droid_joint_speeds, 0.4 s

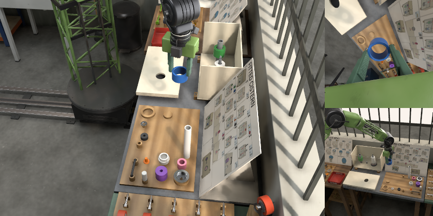R joints 6 49 87 0 44 -129, 960 -101 1045, 0 0 -100, 85 53 0, 53. Torso joints 783. Base. Camera 1701 -682 1819, -58 39 -71, 58 82 -2

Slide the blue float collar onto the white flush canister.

[-0.25, -0.07, 0.18, 0.00, -0.12, 0.25, 0.57, 0.000, 0.000, 0.000, 0.000]
